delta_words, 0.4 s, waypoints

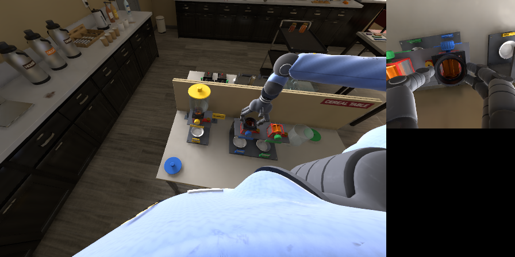R 362 648 489, -2 100 1, -93 -2 36, 67, tips 0 -47 176, 15 43 178, -15 42 178. Base. Head -15 56. Camera 932, 0 83 56, 100 0 0

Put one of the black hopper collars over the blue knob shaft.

R right 1 down 5 away 2 tipaway 0 close 15t500523495i500481496m500482497 B500500500
